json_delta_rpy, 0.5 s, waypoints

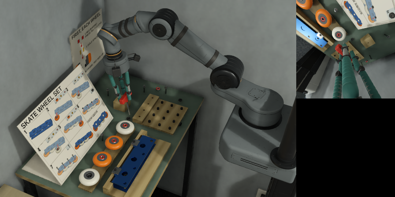R 618 -5 175, -19 0 -98, 98 0 -19, 30. Base. Camera -27 1135 1304, 32 -68 -66, -90 -43 1

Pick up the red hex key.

{"arm": {"position": {"x": -84.0, "y": 109.3, "z": -17.1}, "rotation": {"roll": 0.3, "pitch": 12.9, "yaw": 0.1}, "grip": 0.00}}
